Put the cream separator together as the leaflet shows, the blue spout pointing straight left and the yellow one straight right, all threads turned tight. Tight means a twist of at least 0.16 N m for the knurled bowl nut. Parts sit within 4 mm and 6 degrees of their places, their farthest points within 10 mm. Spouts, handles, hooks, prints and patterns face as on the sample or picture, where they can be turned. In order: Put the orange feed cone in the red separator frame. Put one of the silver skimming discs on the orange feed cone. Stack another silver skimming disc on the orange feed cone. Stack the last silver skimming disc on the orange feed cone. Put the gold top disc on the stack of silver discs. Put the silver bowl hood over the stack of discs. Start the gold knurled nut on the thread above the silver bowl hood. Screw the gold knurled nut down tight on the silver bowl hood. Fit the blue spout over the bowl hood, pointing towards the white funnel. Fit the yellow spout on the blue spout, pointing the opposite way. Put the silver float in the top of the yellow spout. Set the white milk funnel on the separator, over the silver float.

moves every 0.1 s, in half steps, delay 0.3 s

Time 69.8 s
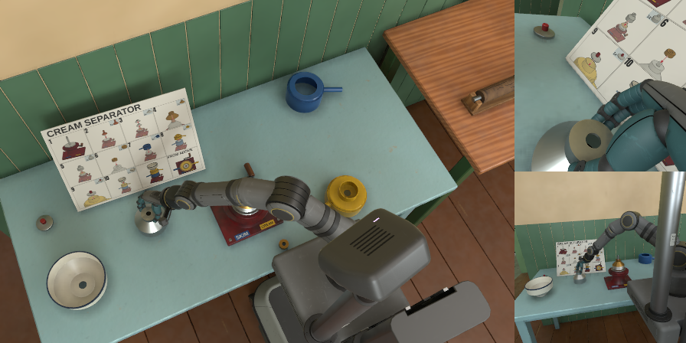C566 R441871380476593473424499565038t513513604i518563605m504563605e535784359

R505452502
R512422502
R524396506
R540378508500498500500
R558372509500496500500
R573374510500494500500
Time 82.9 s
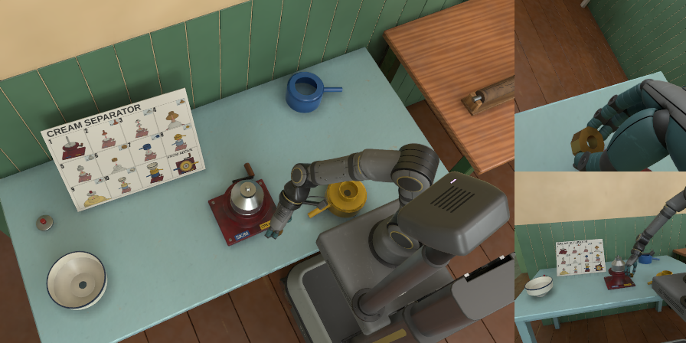C566 R531853366499600501432500427023t512519604i518555606m504555605e603757367

R401416538500546500500
R404426539500548500500
R410438538498550501500
R417448535499550503500
R425458534499550503500
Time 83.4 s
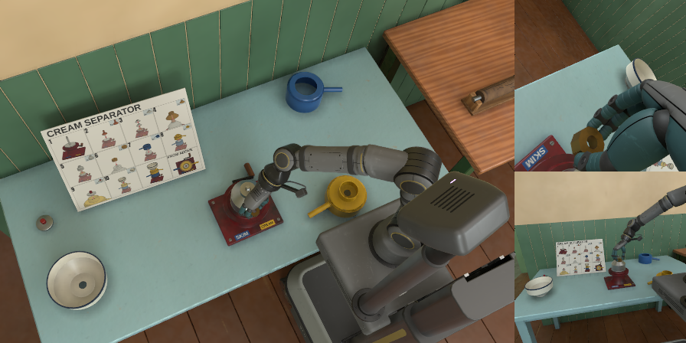C566 R514836373500600501415500447023t512519604i518555606m504555605e602757366

R435464532501550502500
R444470531501550502500
R451476528501548502500t503518495
R459482527501548502500
R467486526500548500500
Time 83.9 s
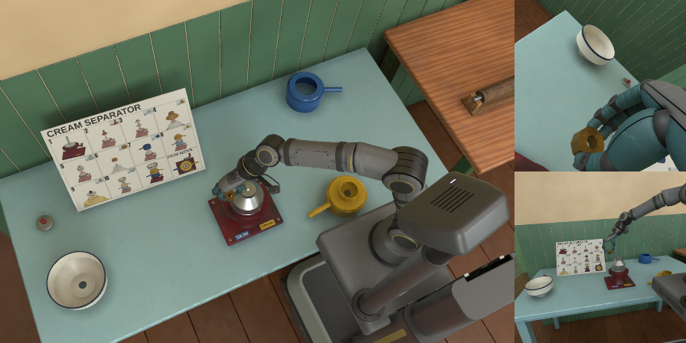C566 R498828380500600500402500479023t512519604i518555606m504555605e596759367

R477490524500550500500
R485492521500550500500
R495494519501550502500
R503498518501548502500
R511502517501548502500
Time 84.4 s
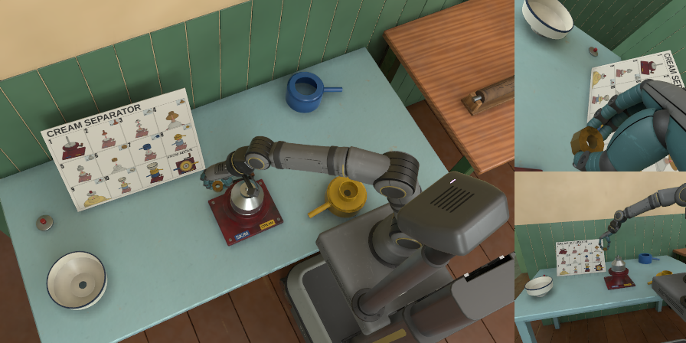C566 R492825385501600500401500513023t513520604i518555606m504555605e592760364

R519506516500548500500
R528508515500550500500
R536512514500550500500
R545514510501550502500
R553518509501550502500
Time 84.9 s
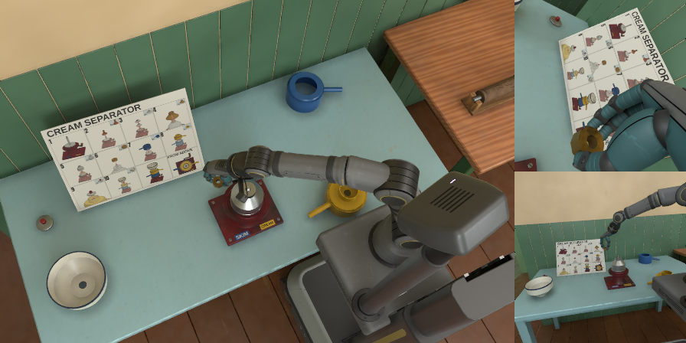C566 R494826388500600501411500546023t513520604i518555606m504555605e592760359

R561520506500548500500
R567524505500548500500
R566524504500544500500
R561524501500536500500
R546518501500526500500
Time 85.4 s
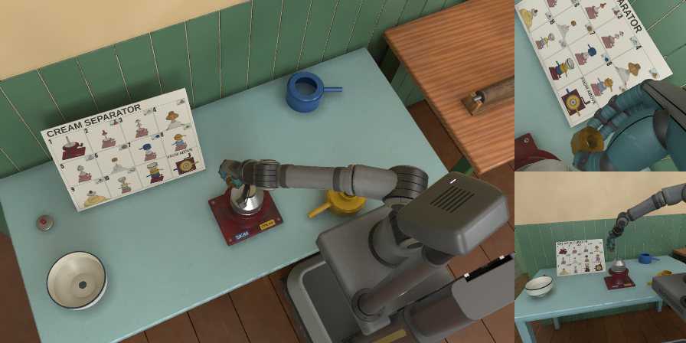C566 R505831389500600501434499575023t513520604i518555606m504555605e597758356

R527512502
hold
hold
hold
hold
